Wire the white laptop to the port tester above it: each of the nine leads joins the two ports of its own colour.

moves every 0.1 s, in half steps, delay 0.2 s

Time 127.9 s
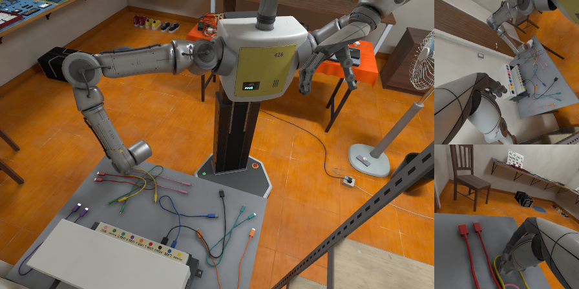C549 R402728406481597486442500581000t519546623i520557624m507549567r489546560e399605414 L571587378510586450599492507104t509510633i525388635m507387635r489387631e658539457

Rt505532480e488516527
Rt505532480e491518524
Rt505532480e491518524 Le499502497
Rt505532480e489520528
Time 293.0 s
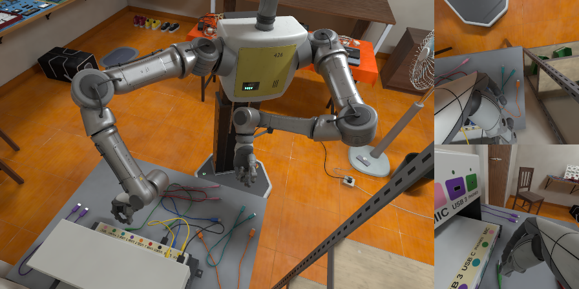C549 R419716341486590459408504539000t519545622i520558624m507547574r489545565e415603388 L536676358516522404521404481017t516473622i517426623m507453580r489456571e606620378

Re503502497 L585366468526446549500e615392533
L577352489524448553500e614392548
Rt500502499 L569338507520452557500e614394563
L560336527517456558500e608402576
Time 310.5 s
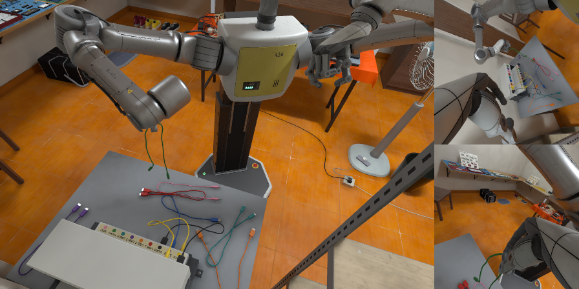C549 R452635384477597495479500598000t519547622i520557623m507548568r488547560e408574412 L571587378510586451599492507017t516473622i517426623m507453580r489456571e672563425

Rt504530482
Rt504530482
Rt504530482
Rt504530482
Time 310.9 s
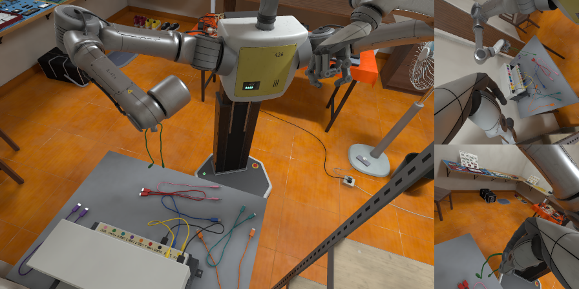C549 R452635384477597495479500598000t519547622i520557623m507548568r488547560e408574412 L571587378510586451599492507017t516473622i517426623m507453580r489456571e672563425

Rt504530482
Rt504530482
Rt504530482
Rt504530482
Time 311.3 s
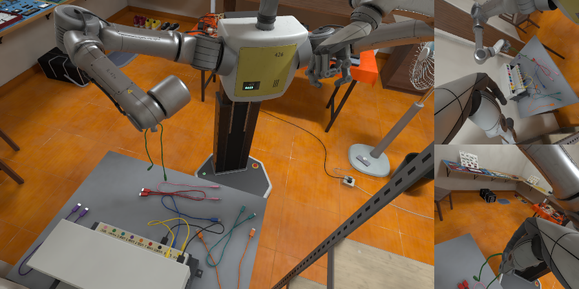C549 R452635384477597495479500598000t519547622i520557623m507548568r488547560e408574412 L571587378510586451599492507017t516473622i517426623m507453580r489456571e672563425

Rt504530482
Rt504530482
Rt504530482
Rt504530482
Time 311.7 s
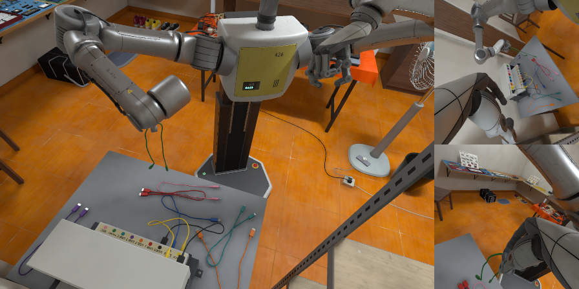C549 R452635384477597495479500598000t519547622i520557623m507548568r488547560e408574412 L571587378510586451599492507017t516473622i517426623m507453580r489456571e672563425

Rt504530482
Rt504530482
Rt504530482
Rt504530482
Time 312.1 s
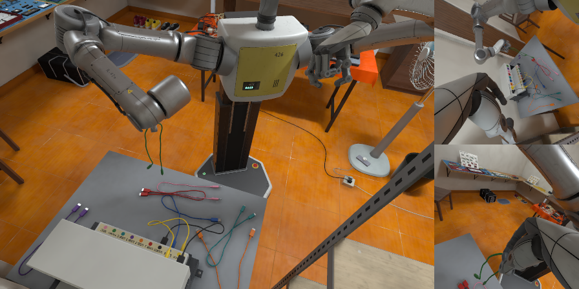C549 R452635384477597495479500598000t519547622i520557623m507548568r488547560e408574412 L571587378510586451599492507017t516473622i517426623m507453580r489456571e672563425

Rt504530482
Rt504530482
Rt504530482
Rt504530482
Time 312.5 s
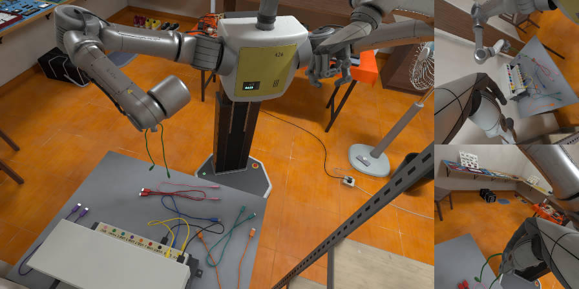C549 R452635384477597495479500598000t519547622i520557623m507548568r488547560e408574412 L571587378510586451599492507017t516473622i517426623m507453580r489456571e672563425

Rt504530482
Rt504530482
Rt504530482
Rt504530482
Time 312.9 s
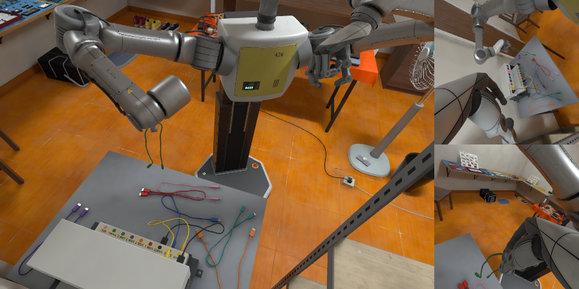C549 R452635384477597495479500598000t519547622i520557623m507548568r488547560e408574412 L571587378510586451599492507017t516473622i517426623m507453580r489456571e672563425

Rt504530482
Rt504530482
Rt504530482
Rt504530482
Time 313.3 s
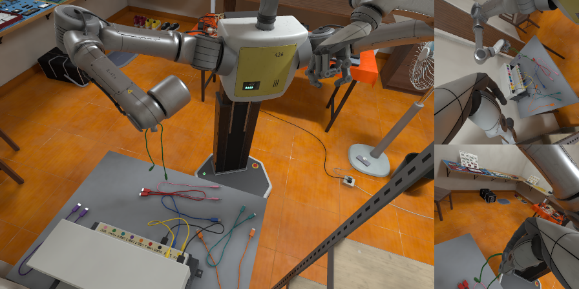C549 R452635384477597495479500598000t519547622i520557623m507548568r488547560e408574412 L571587378510586451599492507017t516473622i517426623m507453580r489456571e672563425

Rt504530482
Rt504530482
Rt504530482
Rt504530482
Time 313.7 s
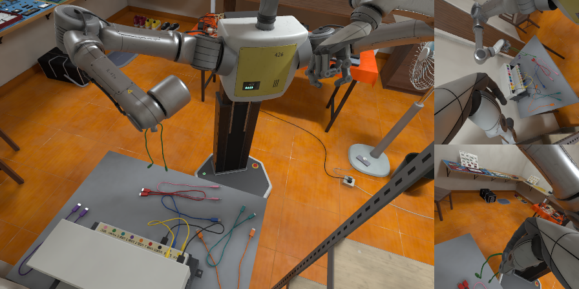C549 R452635384477597495479500598000t519547622i520557623m507548568r488547560e408574412 L571587378510586451599492507017t516473622i517426623m507453580r489456571e672563425

Rt504530482
Rt504530482
Rt504530482
Rt504530482
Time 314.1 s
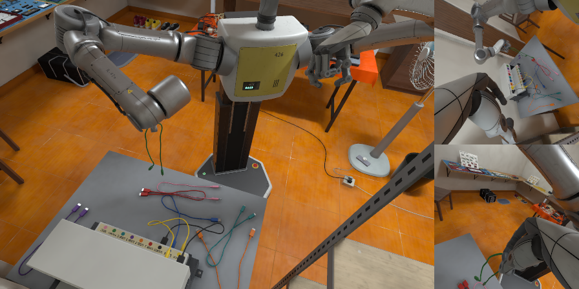C549 R452635384477597495479500598000t519547622i520557623m507548568r488547560e408574412 L571587378510586451599492507017t516473622i517426623m507453580r489456571e672563425

Rt504530482
Rt504530482
Rt504530482
Rt504530482
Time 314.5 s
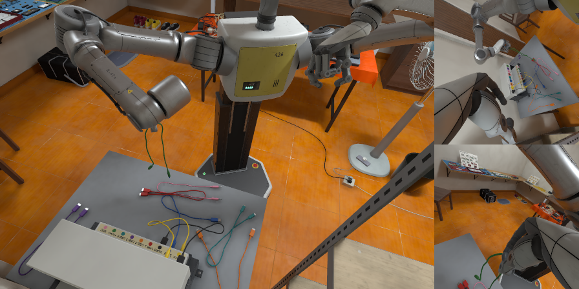C549 R452635384477597495479500598000t519547622i520557623m507548568r488547560e408574412 L571587378510586451599492507017t516473622i517426623m507453580r489456571e672563425

Rt504530482
Rt504530482
Rt504530482
Rt504530482
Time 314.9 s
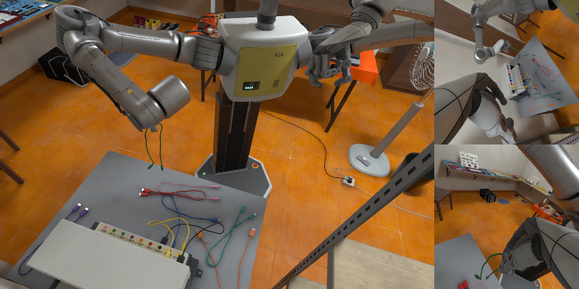C549 R452635384477597495479500598000t519547622i520557623m507548568r488547560e408574412 L571587378510586451599492507017t516473622i517426623m507453580r489456571e672563425

Rt504530482
Rt504530482
Rt504530482
Rt504530482
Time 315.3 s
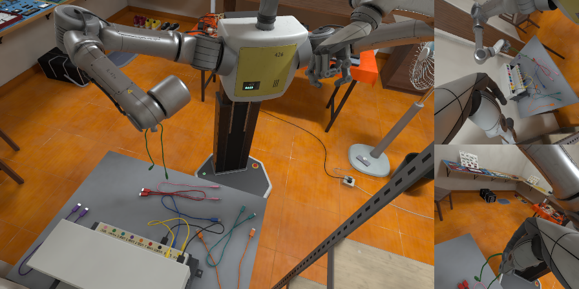C549 R452635384477597495479500598000t519547622i520557623m507548568r488547560e408574412 L571587378510586451599492507017t516473622i517426623m507453580r489456571e672563425

Rt504530482
Rt504530482
Rt504530482
Rt504530482
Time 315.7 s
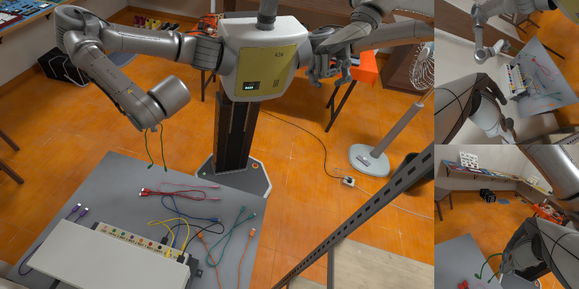C549 R452635384477597495479500598000t519547622i520557623m507548568r488547560e408574412 L571587378510586451599492507017t516473622i517426623m507453580r489456571e672563425

Rt504530482
Rt504530482
Rt504530482
Rt504530482
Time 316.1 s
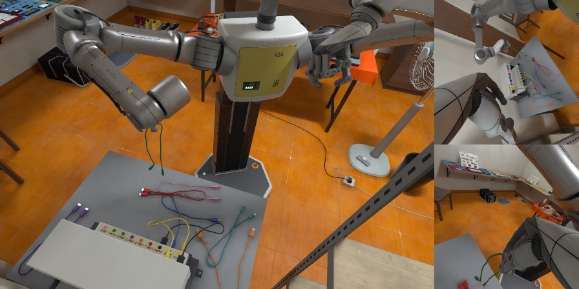C549 R452635384477597495479500598000t519547622i520557623m507548568r488547560e408574412 L571587378510586451599492507017t516473622i517426623m507453580r489456571e672563425

Rt504530482
Rt504530482
Rt504530482
Rt504530482
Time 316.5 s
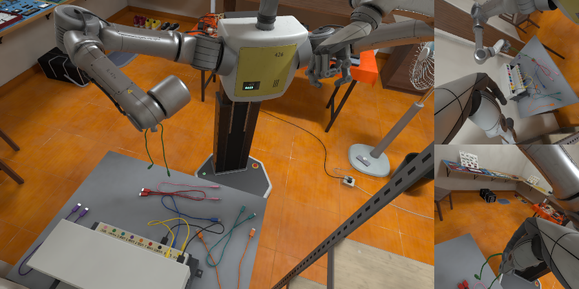C549 R452635384477597495479500598000t519547622i520557623m507548568r488547560e408574412 L571587378510586451599492507017t516473622i517426623m507453580r489456571e672563425

Rt504530482
Rt504530482
Rt504530482
Rt504530482
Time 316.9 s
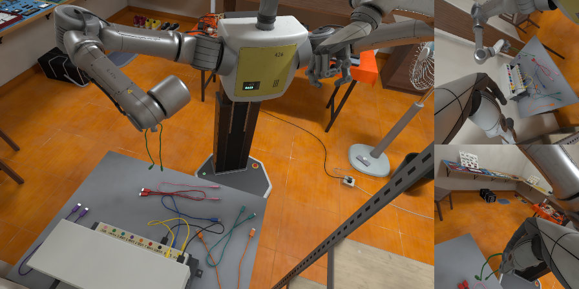C549 R452635384477597495479500598000t519547622i520557623m507548568r488547560e408574412 L571587378510586451599492507017t516473622i517426623m507453580r489456571e672563425

Rt504530482
Rt504530482
Rt504530482
Rt504530482
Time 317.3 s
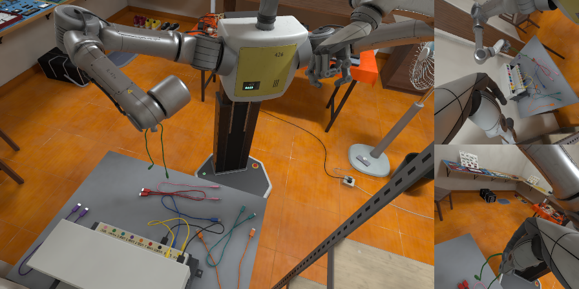C549 R452635384477597495479500598000t519547622i520557623m507548568r488547560e408574412 L571587378510586451599492507017t516473622i517426623m507453580r489456571e672563425

Rt504530482
Rt504530482
Rt504530482
Rt504530482
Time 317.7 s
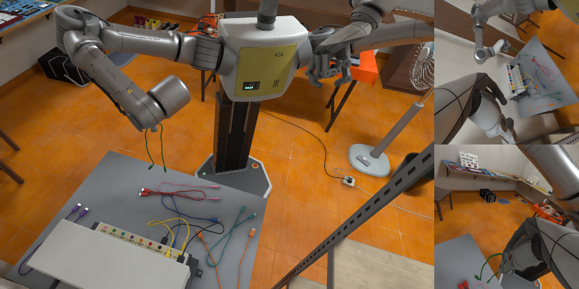C549 R452635384477597495479500598000t519547622i520557623m507548568r488547560e408574412 L571587378510586451599492507017t516473622i517426623m507453580r489456571e672563425

Rt504530482
Rt504530482
Rt504530482
Rt504530482
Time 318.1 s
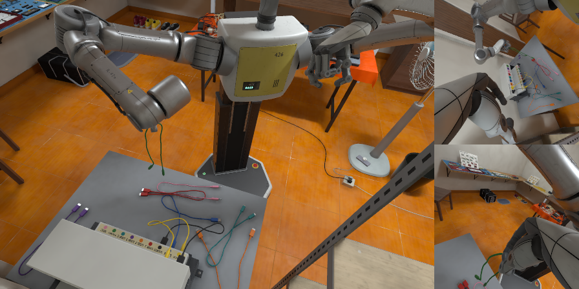C549 R452635384477597495479500598000t519547622i520557623m507548568r488547560e408574412 L571587378510586451599492507017t516473622i517426623m507453580r489456571e672563425

Rt504530482
Rt504530482
Rt504530482
Rt504530482
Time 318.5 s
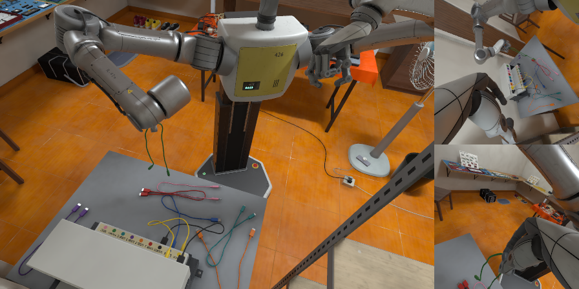C549 R452635384477597495479500598000t519547622i520557623m507548568r488547560e408574412 L571587378510586451599492507017t516473622i517426623m507453580r489456571e672563425

Rt504530482
Rt504530482
Rt504530482
Rt504530482
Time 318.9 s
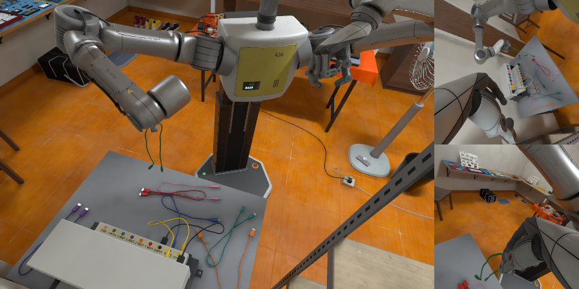C549 R452635384477597495479500598000t519547622i520557623m507548568r488547560e408574412 L571587378510586451599492507017t516473622i517426623m507453580r489456571e672563425

Rt504530482
Rt504530482
Rt504530482
Rt504530482
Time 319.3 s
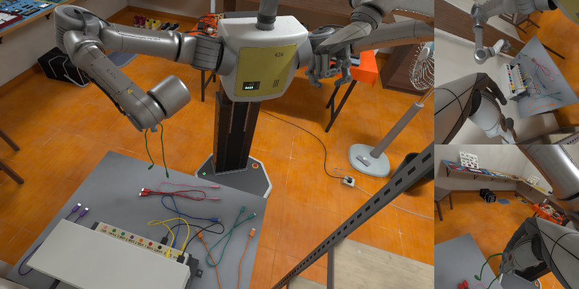C549 R452635384477597495479500598000t519547622i520557623m507548568r488547560e408574412 L571587378510586451599492507017t516473622i517426623m507453580r489456571e672563425

Rt504530482
Rt504530482
Rt504530482
Rt504530482
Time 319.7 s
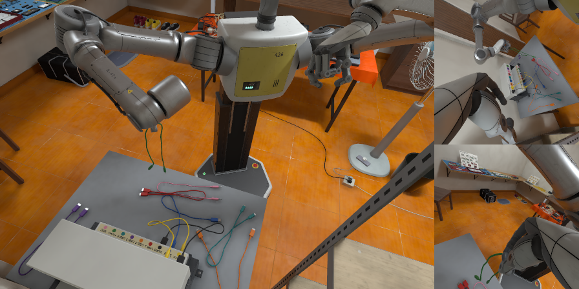C549 R452635384477597495479500598000t519547622i520557623m507548568r488547560e408574412 L571587378510586451599492507017t516473622i517426623m507453580r489456571e672563425

Rt504530482
Rt504530482
Rt504530482
Rt504530482
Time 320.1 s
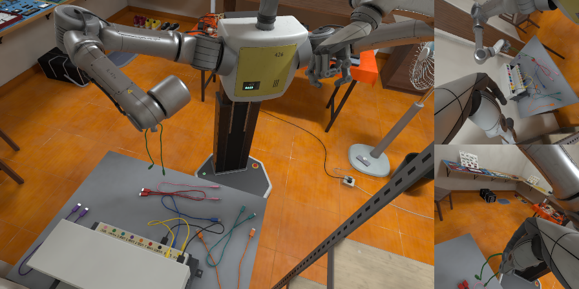C549 R452635384477597495479500598000t519547622i520557623m507548568r488547560e408574412 L571587378510586451599492507017t516473622i517426623m507453580r489456571e672563425

Rt504530482
Rt504530482
Rt504530482
Rt504530482
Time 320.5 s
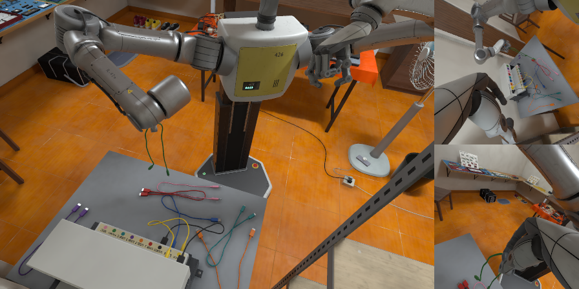C549 R452635384477597495479500598000t519547622i520557623m507548568r488547560e408574412 L571587378510586451599492507017t516473622i517426623m507453580r489456571e672563425

Rt504530482
Rt504530482
Rt504530482
Rt504530482
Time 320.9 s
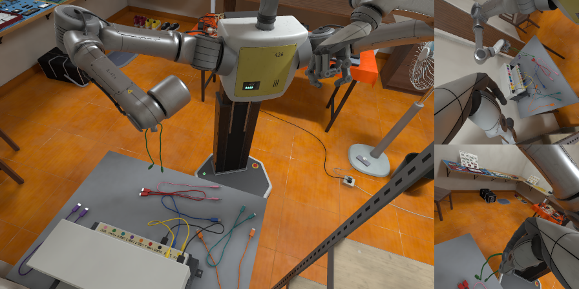C549 R452635384477597495479500598000t519547622i520557623m507548568r488547560e408574412 L571587378510586451599492507017t516473622i517426623m507453580r489456571e672563425

Rt504530482
Rt504530482
Rt504530482
Rt504530482
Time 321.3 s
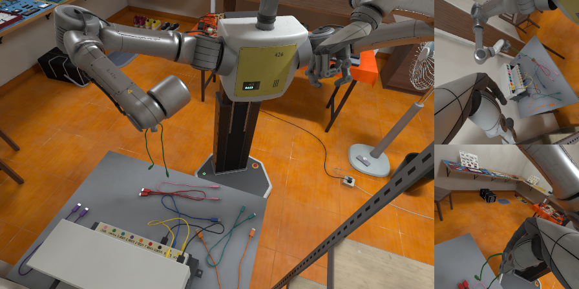C549 R452635384477597495479500598000t519547622i520557623m507548568r488547560e408574412 L571587378510586451599492507017t516473622i517426623m507453580r489456571e672563425

Rt504530482
Rt504530482
Rt504530482
Rt504530482
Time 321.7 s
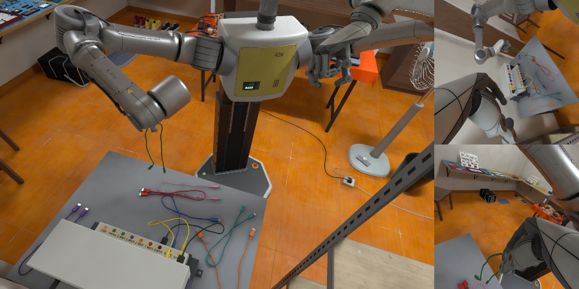C549 R452635384477597495479500598000t519547622i520557623m507548568r488547560e408574412 L571587378510586451599492507017t516473622i517426623m507453580r489456571e672563425

Rt504530482
Rt504530482
Rt504530482
Rt504530482
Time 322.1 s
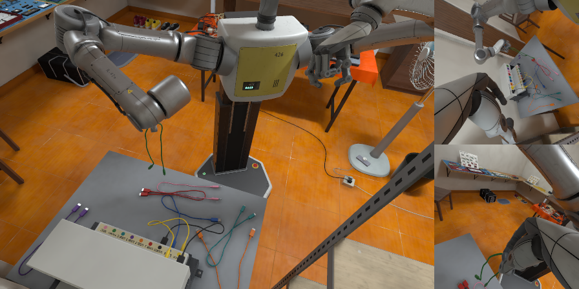C549 R452635384477597495479500598000t519547622i520557623m507548568r488547560e408574412 L571587378510586451599492507017t516473622i517426623m507453580r489456571e672563425

Rt504530482
Rt504530482
Rt504530482
Rt504530482
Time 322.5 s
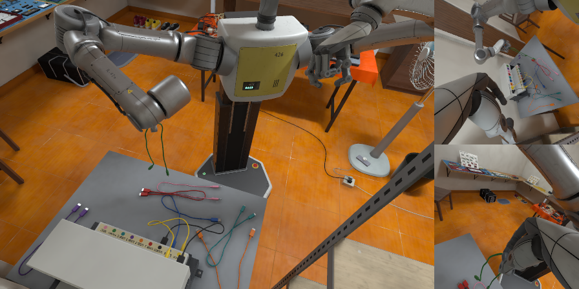C549 R452635384477597495479500598000t519547622i520557623m507548568r488547560e408574412 L571587378510586451599492507017t516473622i517426623m507453580r489456571e672563425

Rt504530482
Rt504530482
Rt504530482
Rt504530482
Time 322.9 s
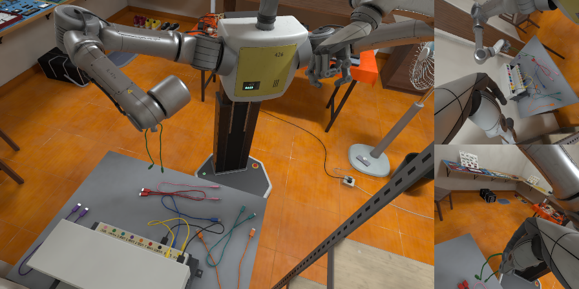C549 R452635384477597495479500598000t519547622i520557623m507548568r488547560e408574412 L571587378510586451599492507017t516473622i517426623m507453580r489456571e672563425

Rt504530482
Rt504530482
Rt504530482
Rt504530482
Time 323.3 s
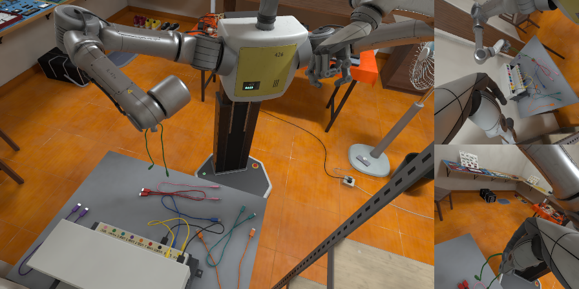C549 R452635384477597495479500598000t519547622i520557623m507548568r488547560e408574412 L571587378510586451599492507017t516473622i517426623m507453580r489456571e672563425

Rt504530482
Rt504530482
Rt504530482
Rt504530482
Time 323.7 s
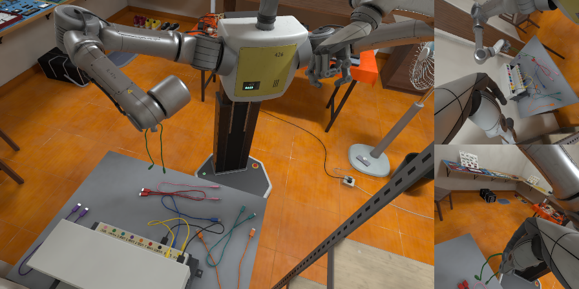C549 R452635384477597495479500598000t519547622i520557623m507548568r488547560e408574412 L571587378510586451599492507017t516473622i517426623m507453580r489456571e672563425

Rt504530482
R492502498500498500500t504530482
R475512488500496500500t504530482
R455522477500494500500t504530482e496500509
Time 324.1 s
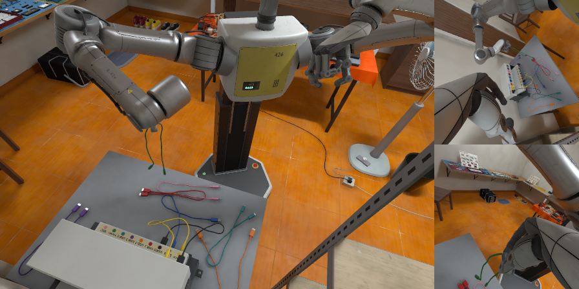C549 R452635384477597495479500598000t519547622i520557623m507548568r488547560e408574412 L571587378510586451599492507017t516473622i517426623m507453580r489456571e672563425

R441528471500492500500t504530482e498500510
R434530467499490502500t504530482
R432532467499490502500t504530482
R432532467497490501500t504530482
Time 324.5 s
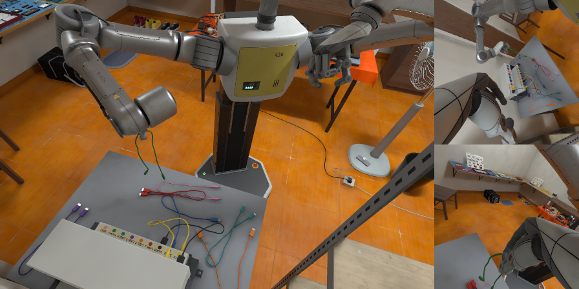C549 R442640379477597495474499597000t519547622i520557623m507548568r488547560e406575414 L571587378510586451599492507017t516473622i517426623m507453580r489456571e672563425

R428532469497490501500t504530482
R424528478499490502500t504530482
R421522490499492502500t504530482
R419518500497492501500t504530482
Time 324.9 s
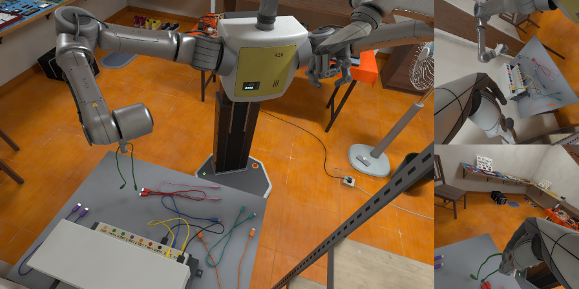C549 R427647372478597493468500595000t519547622i520557623m507548568r488547560e404577417 L571587378510586451599492507017t516473622i517426623m507453580r489456571e672563425

R418516506497494501500t504530482
R416514510499494502500t504530482
R415512512499494502500t504530482
R415512512498494504500t504530482
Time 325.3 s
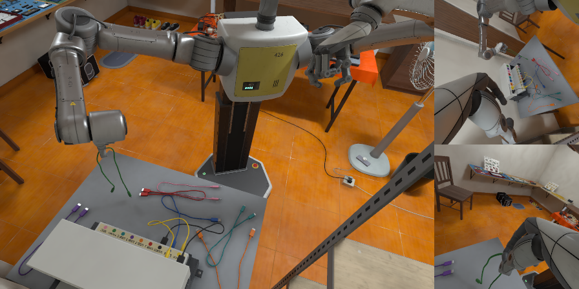C549 R410651371479597492464500593000t519547622i520557623m507548568r488547560e401580424 L571587378510586450599492507017t516473622i517426623m507453580r489456571e672563425

R417512513498494504500t504530482
R417512513499494502500t504530482
R417512513499494502500t504530482
R420514516499498502500t504530482
